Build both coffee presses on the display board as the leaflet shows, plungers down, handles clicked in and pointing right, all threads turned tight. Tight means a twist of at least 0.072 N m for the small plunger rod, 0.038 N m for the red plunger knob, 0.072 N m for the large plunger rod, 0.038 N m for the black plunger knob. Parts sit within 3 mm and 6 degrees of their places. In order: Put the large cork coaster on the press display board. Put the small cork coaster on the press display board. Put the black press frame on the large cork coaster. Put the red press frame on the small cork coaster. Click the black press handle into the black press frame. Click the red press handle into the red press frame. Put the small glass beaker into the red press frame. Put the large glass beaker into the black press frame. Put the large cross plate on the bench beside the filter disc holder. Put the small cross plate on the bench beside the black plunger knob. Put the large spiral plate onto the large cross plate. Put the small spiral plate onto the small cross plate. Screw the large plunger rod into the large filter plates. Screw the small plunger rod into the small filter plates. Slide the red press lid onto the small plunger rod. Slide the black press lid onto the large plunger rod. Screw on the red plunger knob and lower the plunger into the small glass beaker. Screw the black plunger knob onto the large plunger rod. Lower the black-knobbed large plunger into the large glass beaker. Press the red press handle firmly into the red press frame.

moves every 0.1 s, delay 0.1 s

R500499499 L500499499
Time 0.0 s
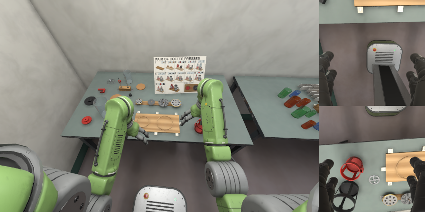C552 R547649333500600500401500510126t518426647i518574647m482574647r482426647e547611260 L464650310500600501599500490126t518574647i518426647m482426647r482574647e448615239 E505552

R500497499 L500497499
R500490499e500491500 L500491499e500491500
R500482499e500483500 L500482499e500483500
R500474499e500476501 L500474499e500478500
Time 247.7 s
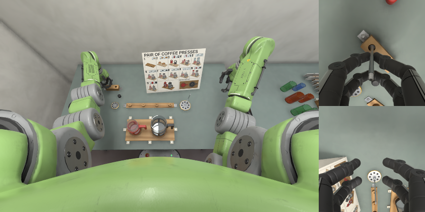C566 R591649342500600500499500400037t518473646i518527646m482527646r482473646e561603273 L402693374500600500571500571000t518508647i518492647m482494645r482506646e426611303 E500566

L500498498
L500492498
L500485499
L501474499
L502466497500498500500
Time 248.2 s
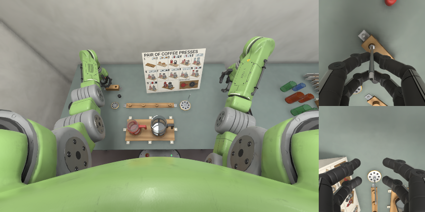C566 R591649342500600500499500400037t518473646i518527646m482527646r482473646e561603273 L402690374500600500571500571000t518508647i518492647m482494645r482506646e427611302 E500566

L506468491500493500500
L511477483499486500500
L517490472499476499500
L522500465499468499500
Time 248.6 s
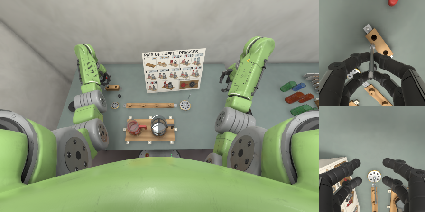C566 R591649342500600500499500400037t518473646i518527646m482527646r482473646e561603273 L404678370500600501560500580000t518507647i518492647m482494645r482506646e429614297 E500566

L526507460499464500500
L527507460499463500500
L527507460499462500500
L525507461499464499500
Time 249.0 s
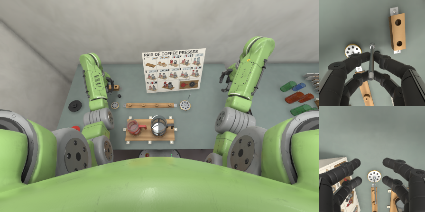C566 R591649342500600500499500400037t518473646i518527646m482527646r482473646e561603273 L414680355500600501515499599000t518507647i518492647m482494645r482506646e435624283 E500566

L521506467499470499500
L516505475499477500500
L509503486499487500500
hold
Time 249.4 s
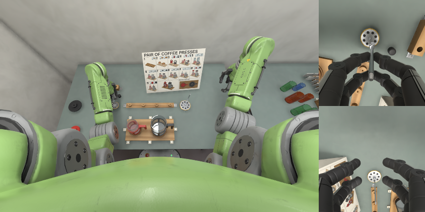C566 R591649342500600500499500400037t518473646i518527646m482527646r482473646e561603273 L422683343500600500476500597000t518507647i518492647m482494645r482506646e440631270 E500566

hold
hold
hold
hold
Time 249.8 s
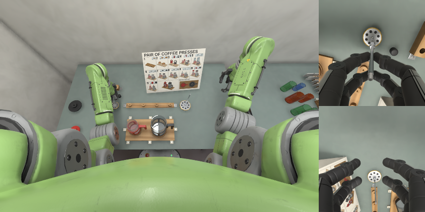C566 R591649342500600500499500400037t518473646i518527646m482527646r482473646e561603273 L423683343500600500475500597000t518507647i518492647m482494645r482506646e441631268 E500566

hold
L500500499
hold
hold
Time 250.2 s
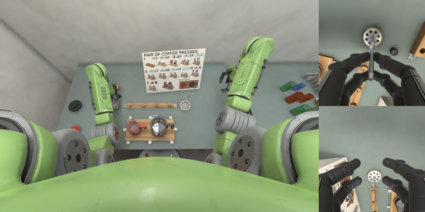C566 R591649342500600500499500400037t518473646i518527646m482527646r482473646e561603273 L423683343500600500475500597000t518507647i518492647m482494645r482506646e441631269 E500566

hold
L494504498
L490509498499499501500
L491512498
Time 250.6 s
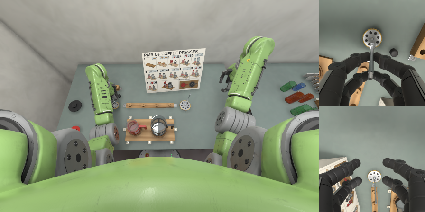C566 R591649342500600500499500400037t518473646i518527646m482527646r482473646e561603273 L421684342500600499475501597000t518507647i518492647m482494645r482506646e441631269 E500566

L494510498499500500500
L497507498
hold
hold
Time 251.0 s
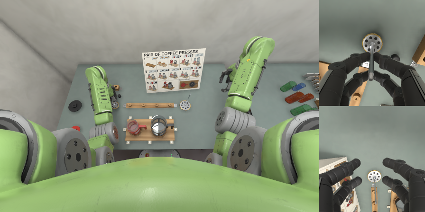C566 R591649342500600500499500400037t518473646i518527646m482527646r482473646e561603273 L419688342500600498474502597000t518507647i518492647m482494645r482506646e440632269 E500566

hold
L500499499500500501500
L500500499
L500503499
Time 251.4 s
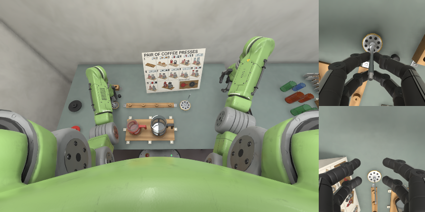C566 R591649342500600500499500400037t518473646i518527646m482527646r482473646e561603273 L419688342499600498474502597000t518507647i518492647m482494645r482506646e440632269 E500566

L500505499
hold
L500501499
hold
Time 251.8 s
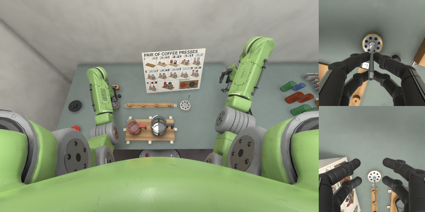C566 R591649342500600500499500400037t518473646i518527646m482527646r482473646e561603273 L419690342499600498474502597000t518507647i518492647m482494645r482506646e440632269 E500566

hold
L500501499
L500503499t500493497i500511495m500507497r500493497
Lt500498499i500504499m500502499r500498499
Lt500501500i500499500m500499500r500501500
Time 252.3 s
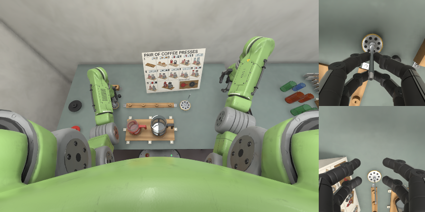C566 R591649342500600500499500400037t518473646i518527646m482527646r482473646e561603273 L419691342499600498474502597000t518508647i518491647m482494645r482506646e440632269 E500566

Lt500501500i500499500m500499500r500501500
Lt500501500i500498500m500498500r500502500
Lt500502500i500498500m500498500r500502500
Lt500505499i500495499m500494500r500506500
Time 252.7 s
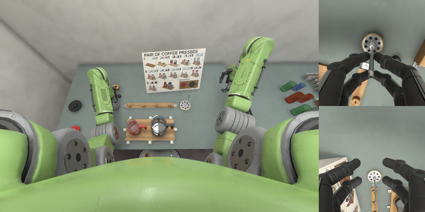C566 R591649342500600500499500400037t518473646i518527646m482527646r482473646e561603273 L419691342499600498474502597005t518510647i518489648m482492646r482508646e440632269 E500566

Lt500509499i500492499m500490500r500510500
Lm500491501
Lr500506501
hold
